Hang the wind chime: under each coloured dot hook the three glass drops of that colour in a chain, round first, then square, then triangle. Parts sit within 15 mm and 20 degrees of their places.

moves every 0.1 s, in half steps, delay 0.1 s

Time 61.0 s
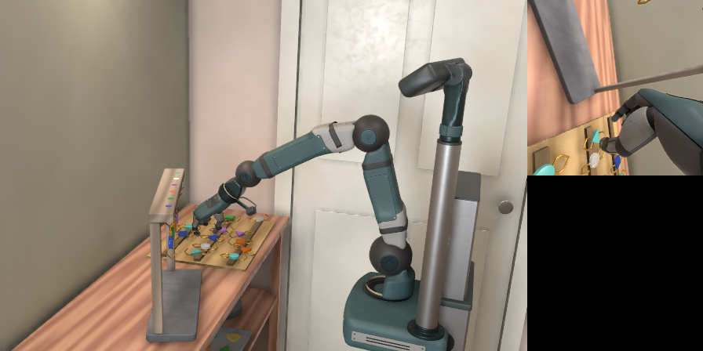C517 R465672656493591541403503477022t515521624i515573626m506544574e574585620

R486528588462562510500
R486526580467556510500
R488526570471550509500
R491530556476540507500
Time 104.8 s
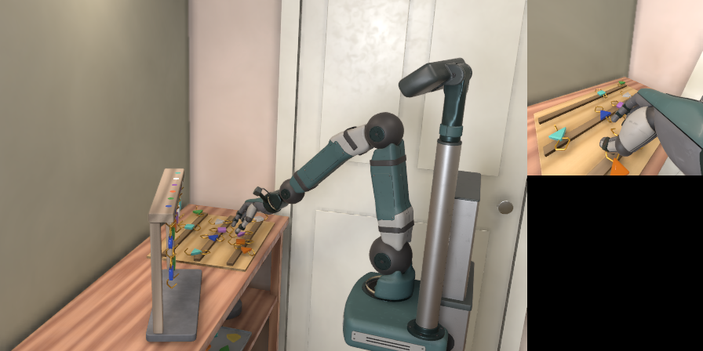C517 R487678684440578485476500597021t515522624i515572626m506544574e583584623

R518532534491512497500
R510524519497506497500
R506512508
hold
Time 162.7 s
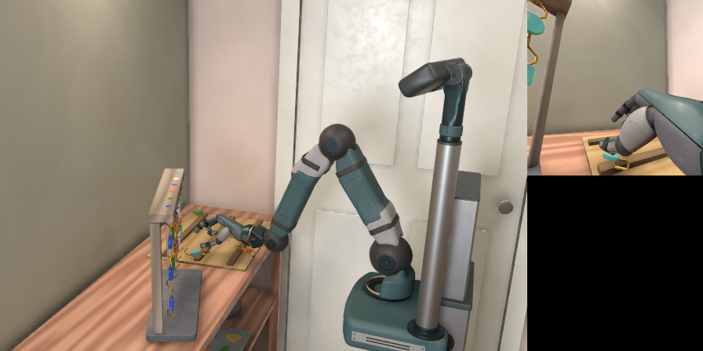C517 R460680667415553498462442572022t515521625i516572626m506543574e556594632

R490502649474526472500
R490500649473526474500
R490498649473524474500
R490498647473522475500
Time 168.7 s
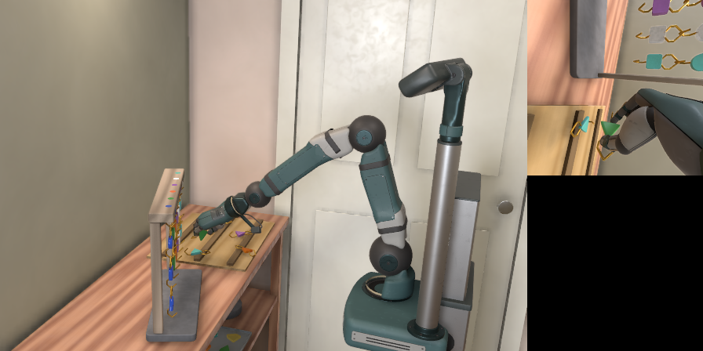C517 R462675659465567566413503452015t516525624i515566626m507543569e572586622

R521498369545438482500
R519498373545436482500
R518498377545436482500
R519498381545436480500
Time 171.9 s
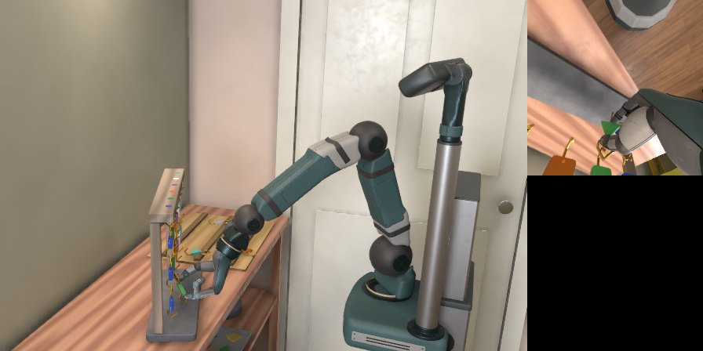C517 R458677577404529496529592473015t516526624i515566626m507543569e570587607

R493512502498496518500
R495508502499498515500
R497504501
hold
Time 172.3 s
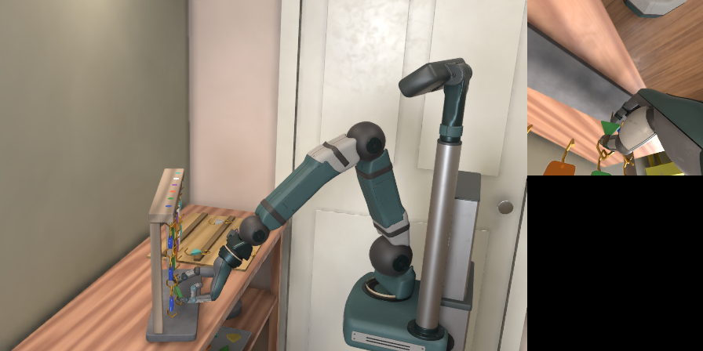C517 R456678577402519494520594472015t516526624i515566626m507543569e569587607

hold
R500500500t500503499i500497499
Rt500501500i500499500
Rt500499500i500501500
Rt500497500i500503500
Rt500495500i500505500
Rt500496500i500504500
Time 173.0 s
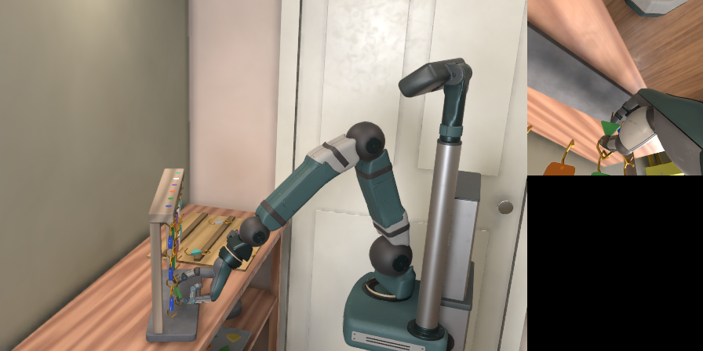C517 R456679577402519494520594473017t516524624i515568626m507543569e569587607

Rt500498500
hold
R502500501500500500500i500501500m500500502
R509496499m500500504
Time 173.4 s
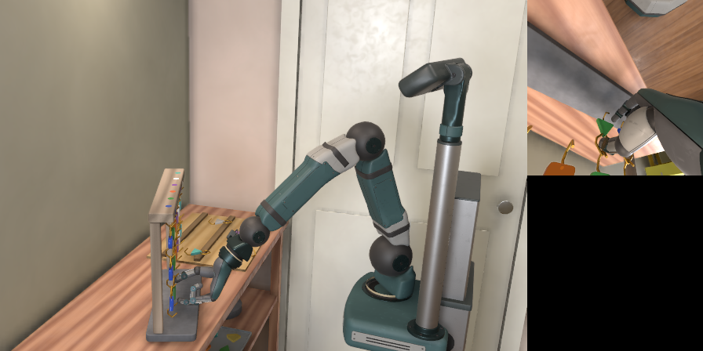C517 R456679577402519494520594473022t516521624i515572626m507543569e569587607

R519492500500498500500t500501500m500500504
R532490499m500500503
R547492500500496500500i500499500m500500502
R557498501500496500500t499500500
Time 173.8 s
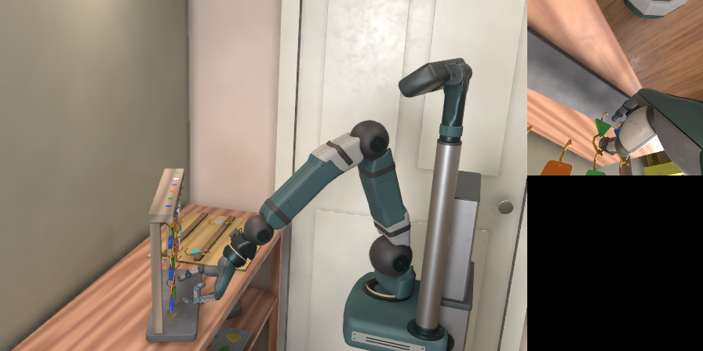C517 R460677577402519493520594473022t516521624i515573626m507543573e572586607

R561504501500496500500
R551506501500496500500
R536506500
R519502500
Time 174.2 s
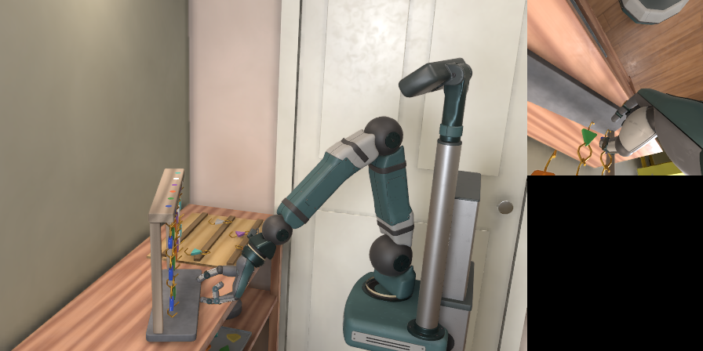C517 R472678577402519490521594473021t515522624i515572626m507543574e581584610

hold
R500500500
hold
hold
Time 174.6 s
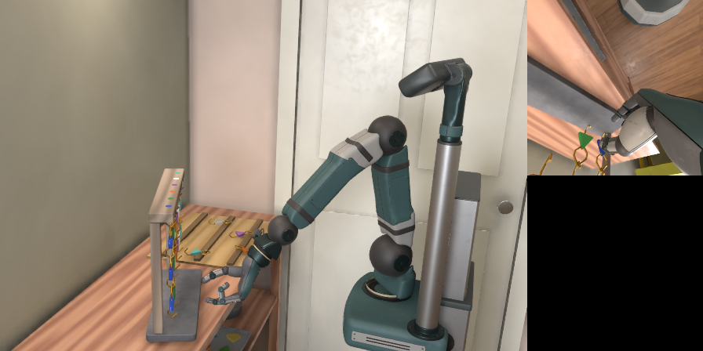C517 R474678577402519490521594473021t515522624i515572626m507543574e583584611

hold
hold
R501500509494508500500t500499500i500501500
R502498518485516499500
R504498531475528500500
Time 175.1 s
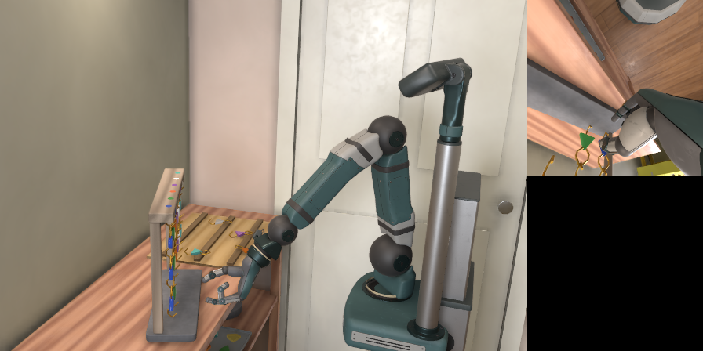C517 R474678578402519493520593470022t515521624i515572626m507543574e583584611

R504498542466538501500t500499500
R507498553457548502500
R506496561451554502500
R506498568447556500500
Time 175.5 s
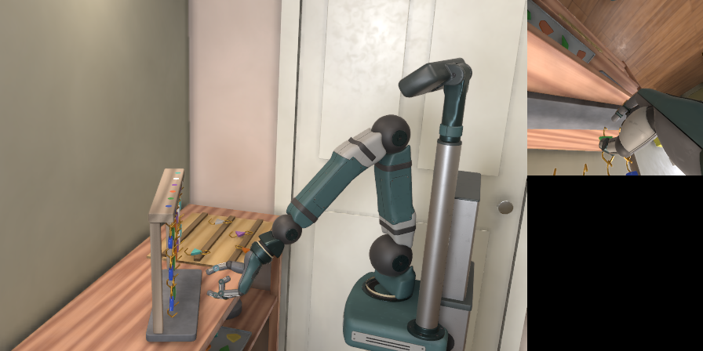C517 R475678588403520516507582443023t515520624i515573626m507543574e586583612

R505498570444558501500
R504498572444558501500
R506496574444556503500
R507498575444556503500
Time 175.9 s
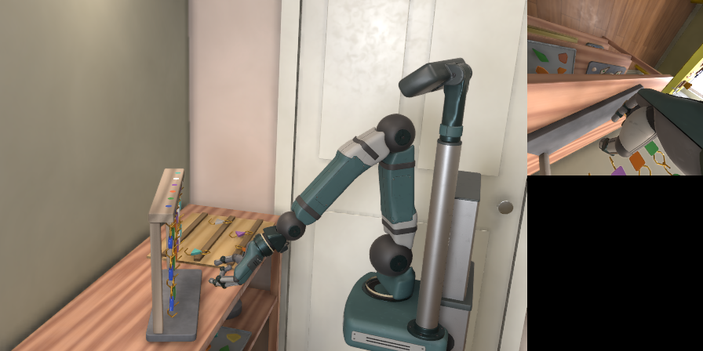C517 R477677605417533546473549417023t515520624i515573626m507543574e590583614

R507500577444556503500
R508500579444556503500
R507500581443556505500
R511502582445556506500
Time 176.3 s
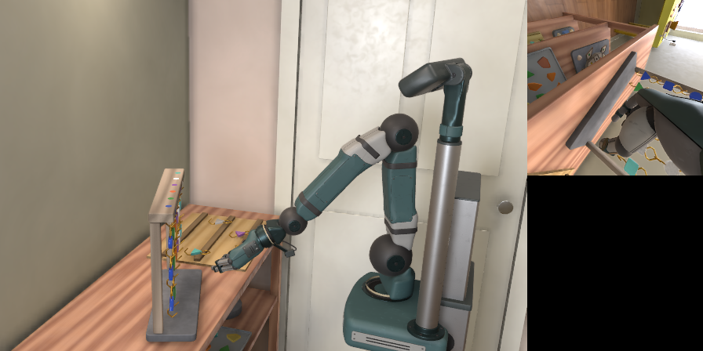C517 R479678621438553558439514422023t515520624i515573626m507543574e592583615

R511504582446556504500
R513502583444556503500
R513500583444558503500
R515498584445558506500
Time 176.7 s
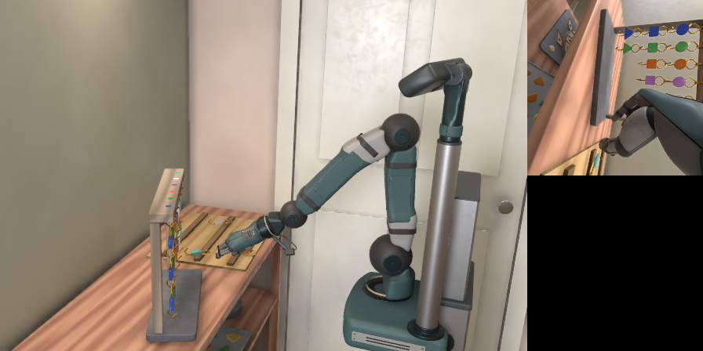C517 R482679635456571555416489447023t515520624i515573626m507543574e592583615

R517498583445558506500
R518498581447558505500
R520498581447558505500
R521498579447560505500
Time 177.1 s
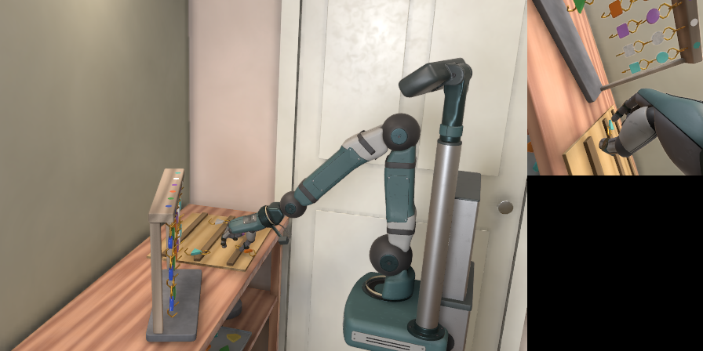C517 R486680650473589537404473493023t515520624i515573626m507543574e593583615

R523496578447560505500
R524498576449560505500
R525502574454558505500
R523506567458552504500
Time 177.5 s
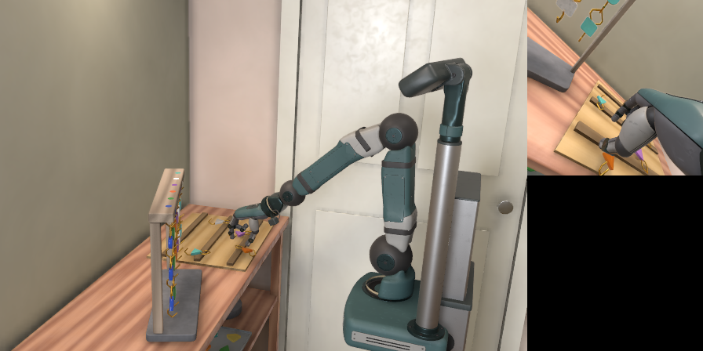C517 R491680666480597509415478548023t515520624i515573626m507543574e591583617

R520508558464546504500
R517514547473538505500
R514518539479530505500
R510522527486520504500
